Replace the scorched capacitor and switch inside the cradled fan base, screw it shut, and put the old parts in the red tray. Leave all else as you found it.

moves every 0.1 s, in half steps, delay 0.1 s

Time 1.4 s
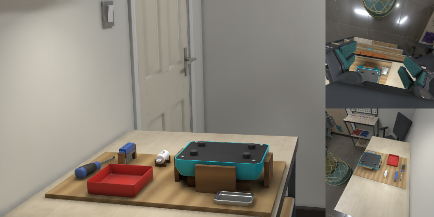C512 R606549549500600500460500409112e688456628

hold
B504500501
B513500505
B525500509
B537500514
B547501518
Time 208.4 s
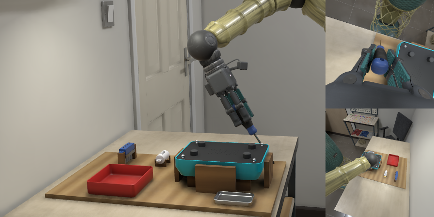C512 R549586621545588485469500405031e609500705

R469538508510498530500e506494500
R477538507512498532500e511494503
R479536507512500532500
R481536506511500534500
R482538504510498532500
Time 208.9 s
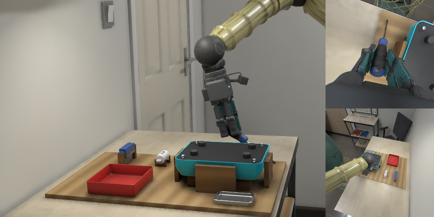C512 R542594623523597493469501405031e611499705

R482546504510498530500e504494499
R480554504508498525500
R483560506
R489554504502500506500
R492546501e479518500
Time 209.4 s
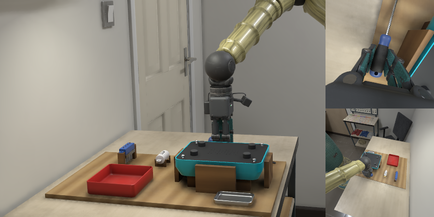C512 R536609625502600500469500405031e610498703

R496530499e485514500
R500514500
hold
hold
R500500500500500500500
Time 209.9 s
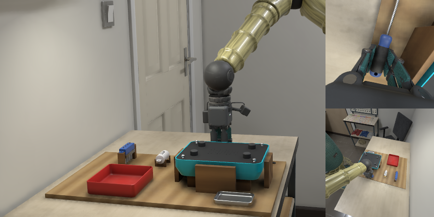C512 R535614625501600500469500405031e607501703

hold
R499498498
hold
hold
hold
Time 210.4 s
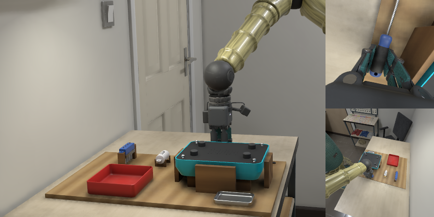C512 R535614625502600500469500405030e606501703

hold
R500500500500500500518
hold
hold
hold
hold
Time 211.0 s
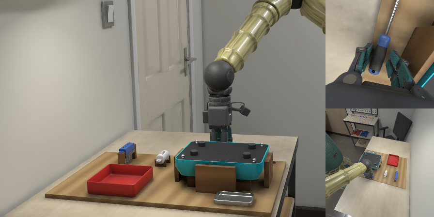C512 R535614625501600500469500405049e606501703

hold
R499472498501500502500
R499446498
R501434497e528478503
R500436500e527482504
